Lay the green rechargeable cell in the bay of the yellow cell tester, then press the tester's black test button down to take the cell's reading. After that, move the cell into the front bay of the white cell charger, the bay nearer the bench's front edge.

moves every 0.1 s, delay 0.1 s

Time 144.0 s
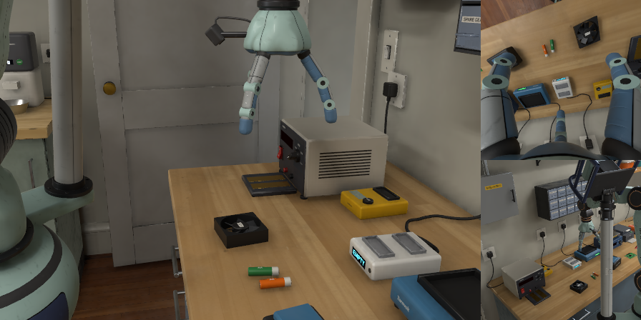C519 R512541418499600500555500583142t500418647i571541647m429541647e431456400

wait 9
R500501500t500501500i499500500m501500500
R499507499499497501500t500512500i490494500m510494500
R498515497498495501500
R496525495497492501500t500510499i491495499m509495499
R495532494496489502500t500507499i491495499m509495499
R495539493495487502500t500505500i490494500m510495500
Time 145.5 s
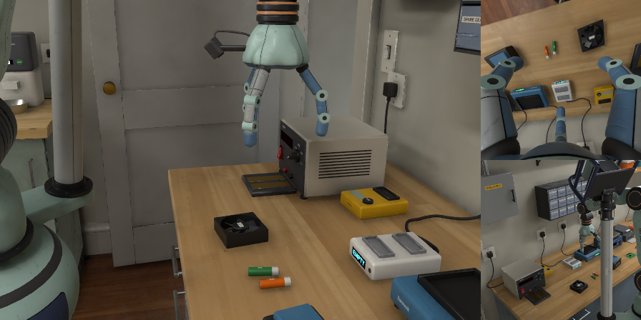C519 R511548417498600497549503587123t500431647i560535647m440535647e432456400

R494545493495486502500t500505500i490494500m510494500
R494547494495486502500t500506500i489494500m511494500
R494548494494485501500t500508500i490494500m510494500
R496547496494485500500t500508500i490494499m510494499
R497545497494485500500t500509500i490494495m510494495
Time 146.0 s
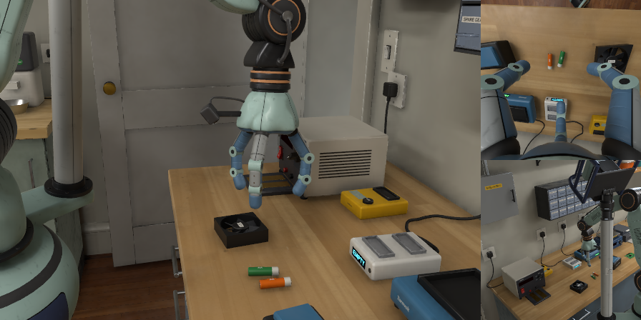C519 R508572413496599487524514596092t500441646i545526647m455526647e442460402

R498538498494487500500t500509500i490494491m510494491
R498531499495489500500t500509500i488493488m512493488
R499521500497491500500t500512495i490494491m510494491
R499513500498493500500t500512491i491495495m509494495
R499507500t500512488i498499498m502499498
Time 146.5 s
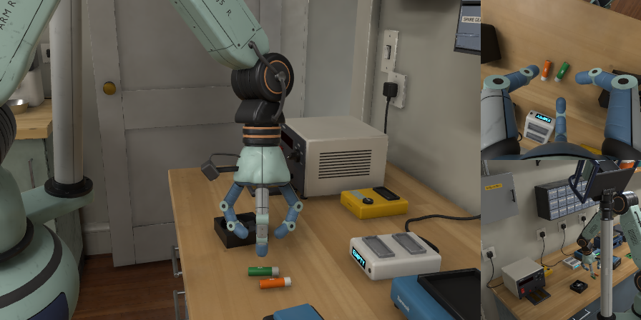C519 R507591412499597477501523597055t500456645i527515634m473516634e452466406

R500502500499499499500t500512491i496498499m504498499
Rt500509495
R500499500500500500500t500506498
Rt500499502
R500500500t500495502i496498498m504498498
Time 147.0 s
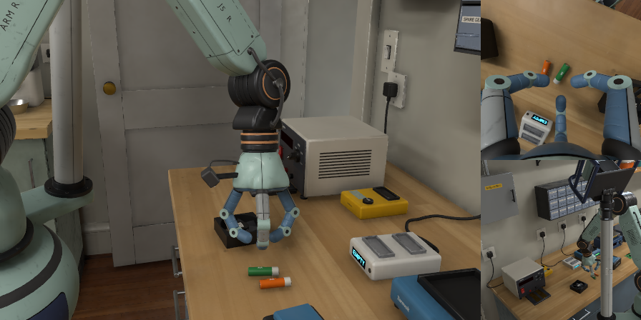C519 R507593412501597476497524597034t500473633i521512632m479512632e453466407

Rt500502499i500500501m500500501
Rt500505498
R500501500i502501501m498501501
R500507499
R501514499
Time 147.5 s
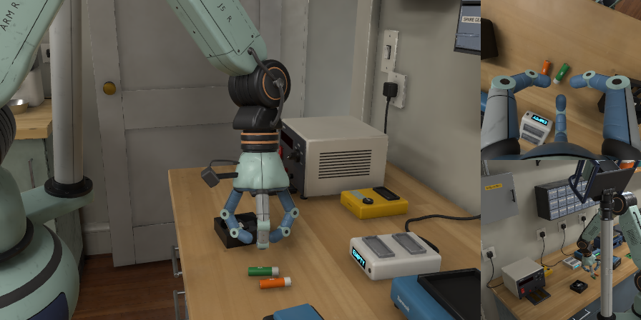C519 R507593412501597476498524597032t500475633i521512633m479512633e453466407

R501520499
R501523499
R500520499
R500515500
R500511500
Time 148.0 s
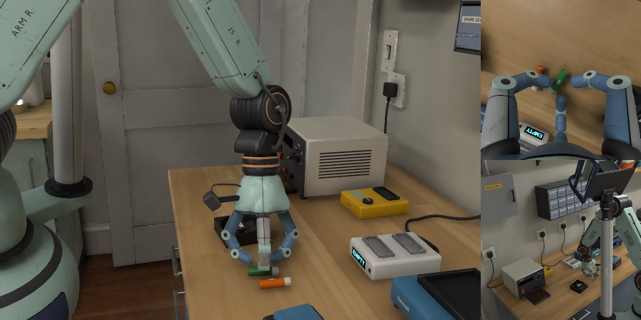C519 R507603411500597476498524597033t500476632i521512633m479512633e460471408

R500507500
hold
Ri500501502
Rm500501502
Ri500502503
Rt500505500i497500502m504499501
Ri497499501
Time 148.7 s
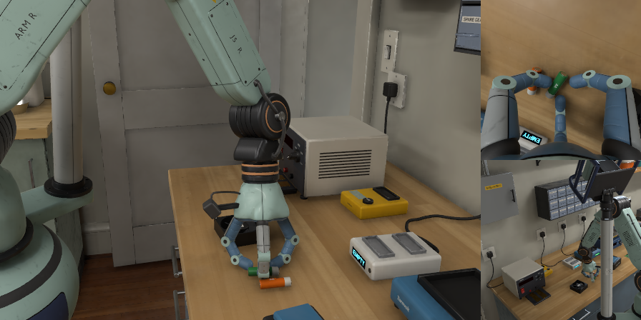C519 R507605411501597476498524597032t500476632i521511631m479511632e461472408

Rt500504500i496499501m504499501
Rt500498500i497499501m504499501
Ri497499501m503499501
Ri497499501m503499501
Ri497499501m503499501
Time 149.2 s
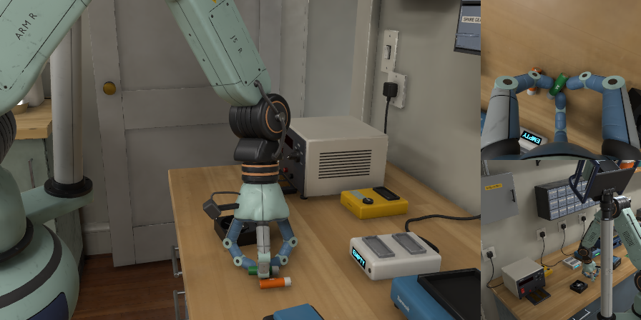C519 R508605411501597476498524597022t500478632i516508631m485508631e461472408

Ri497499501m503499501
Ri497499501m503499501
Ri497499501m503499501
Ri501502501m503499501
Rm503499501
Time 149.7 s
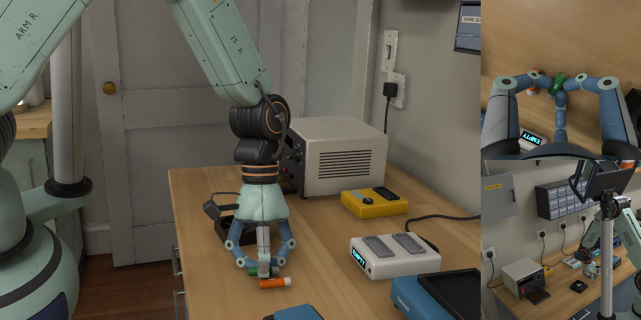C519 R507605411501597476498524597015t500478632i511506631m489506631e461472408

Rt500503499i499500500m501500500
Rt500506498i496499499m502499498
hold
Rm502499499
Ri498498500
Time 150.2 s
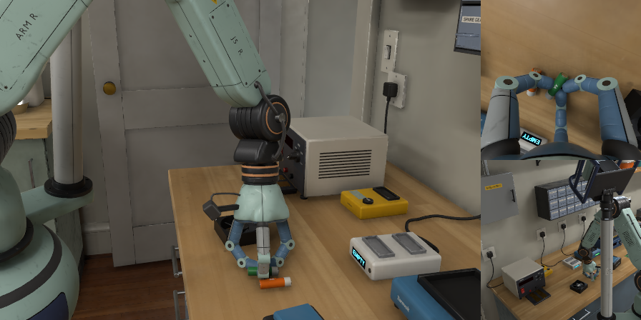C519 R507606411501597476498524597011t500480632i509506630m491506630e461472408

R500498500
R501493500
R502485501t500504499i498498499m502497499
R504478504500499500500
R509473509500495500500
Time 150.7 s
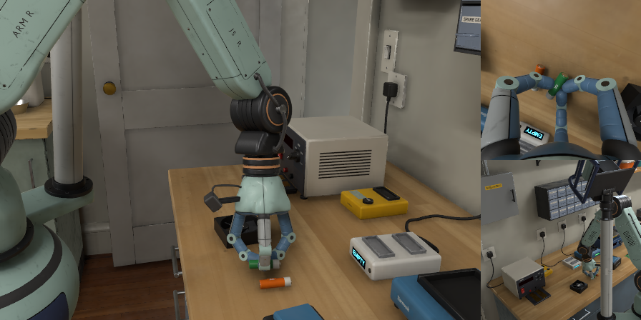C519 R508601412501597476497524597011t500481632i508506631m492506631e459471408

R515470515500490500500
R522470522501485500500
R528472527501480501500
R533476530501476501500
R534481533501473500500
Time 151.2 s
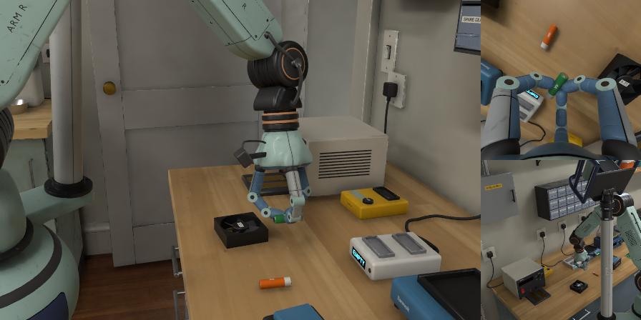C519 R520585423506597478471523593010t500481633i508506631m492506631e454467410

R535486534501472500500
R536489534502472500500
R537492534502471501500
R537494535501471501500
R536496534501472500500
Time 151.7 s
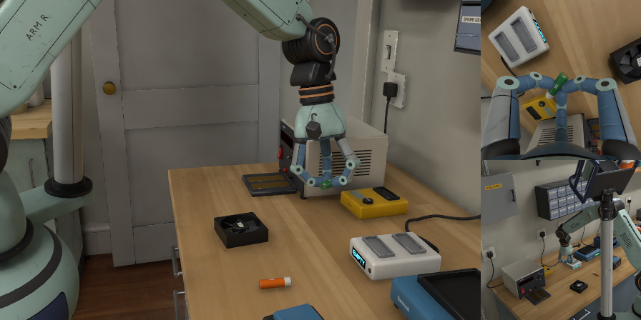C519 R540579442514598486427519565010t500481633i508506631m492506631e461473417

R537497535501472500500
R537499535501471501500
R537502534501471501500
R536503532501472500500
R533503530501472500500
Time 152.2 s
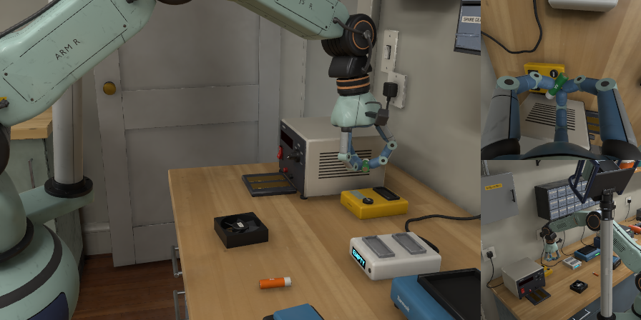C519 R560578461516599496403516518010t500481633i508506631m492506631e473488426

R527504525500474501500
R522505520500478501500
R516504515501483500500
R510502510501488500500
R505501504500493499500
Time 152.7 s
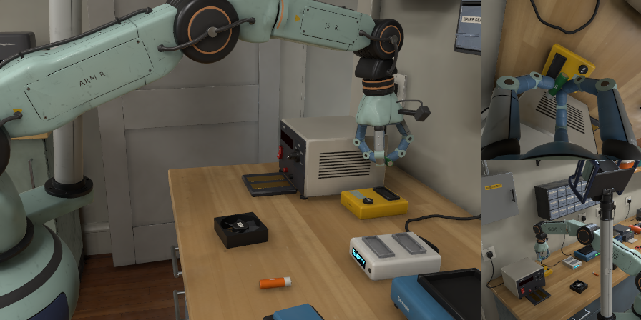C519 R572580473514599503404514478010t500481633i508506631m492506631e484509435

R502501501
hold
hold
hold
R502507500
R503514501
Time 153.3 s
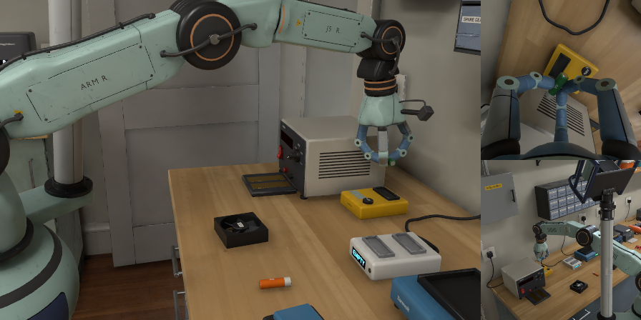C519 R573580473515599504405515474010t500481633i508506631m492506631e484512435

R504520501500500501500
R504523501
R503523501
R502520501500499500500
R501517500
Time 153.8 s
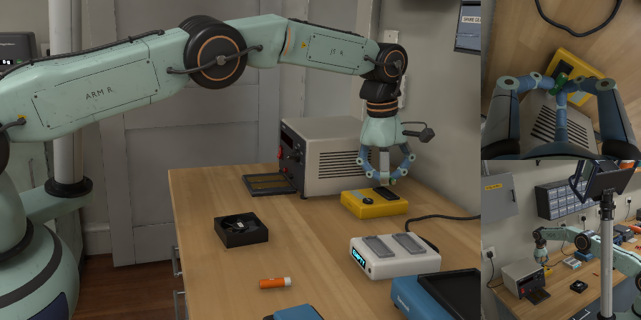C519 R575592474513599504405514474010t500481633i508506631m492506631e487519437

R500513500
R500508500
R500505500
hold
hold
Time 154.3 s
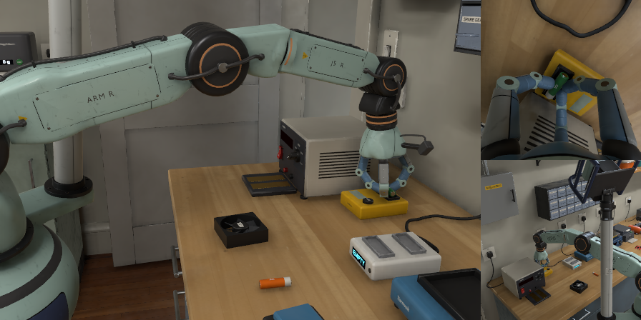C519 R575597474513599504405514473010t500481633i508506631m492506631e487522437

hold
Ri500498499m501498499
Rt500500499i505501500m495501500
Rt500496500i511505501m489505501
Rt500495500i512506502m487506501
Ri509505501m489506501
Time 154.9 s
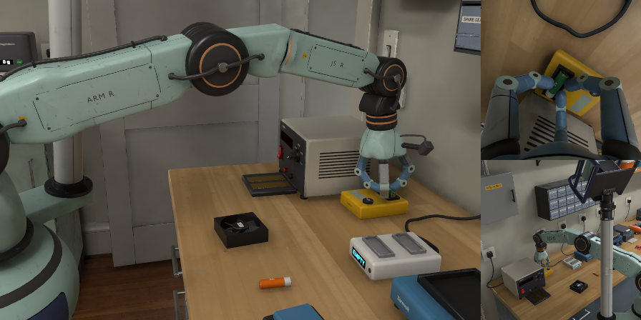C519 R575597474513599504405514473021t500478632i515509631m486508632e487522437

Rm493504501
Ri503501501m496502501
Ri502501501
R500500500m498501501
R500497500
R499493500i502500501
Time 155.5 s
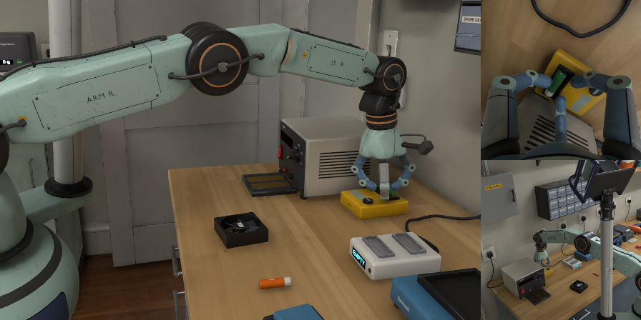C519 R575597474513599504405514473034t500475633i521513632m477513632e487522437

R498488500i500499500m501499500
R498486499m502499500
R498488499i499500500
R499492500
hold
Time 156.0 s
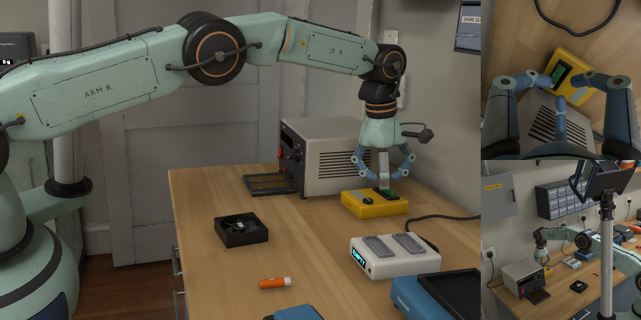C519 R574591474514599504405514473034t500476633i522512633m478513633e486518436

hold
R500500500
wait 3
R496499496500501501500t500504500i495497500m505497500
R491499492499502502500
R486499488499502503500t500504500i495497500m505497500
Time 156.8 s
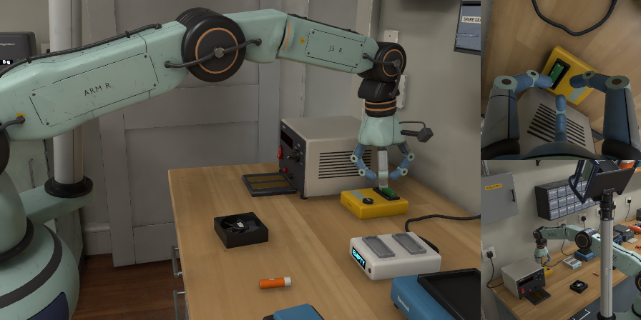C519 R573590473513599504404513474029t500478633i519511633m481511633e486516436

R484501486499503504500t500503500i495497500m505497500
R483504485499504505500t500503500i495497500m505497500
R484509486499504506500t500504500i495497500m505497500
R490513491499504505500t500504500i495497500m505497500
R495515496499503504500t500504500i495497500m505497500
